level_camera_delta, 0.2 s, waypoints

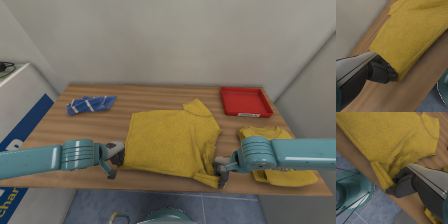R 188 550 119, -10 82 -56, -7 56 83, 0, tips 14 39 125, 22 49 125, 4 46 125. L -192 539 189, -5 98 -21, -25 -21 -94, 0, tips 14 -47 123, 22 -48 125, 4 -46 124. Base. Head 0 50. Camera 581, 0 77 64, 100 0 0

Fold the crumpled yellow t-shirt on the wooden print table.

R500499497t503518491i498493495m500502498 L500500500t506468482i496523487m501509495
